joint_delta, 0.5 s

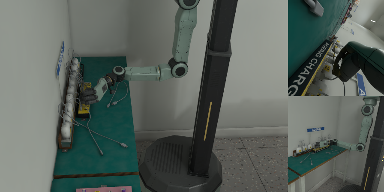R joints -21 -5 98 72 -38 -155, 572 314 84, 92 33 -20, -33 94 3, 0, tips 22 47 129, 25 64 131, 8 54 76, -13 51 68. Torso joints 655. Base. Camera 44 1732 1114, 11 -82 -56, -99 -15 4

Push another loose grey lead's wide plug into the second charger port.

R499503473525507468500t501506497i501495497m500500500r500500500 B500500500
